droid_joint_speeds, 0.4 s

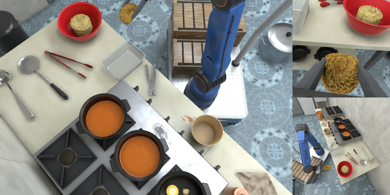R joints 145 5 116 50 71 63, -46 -532 758, 45 -56 -69, -78 -63 0, 74. Camera 858 -416 1832, -35 -1 -94, -2 100 0

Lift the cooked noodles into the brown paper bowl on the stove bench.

[-0.09, -0.31, -0.11, -0.10, 0.16, 0.41, 0.44]
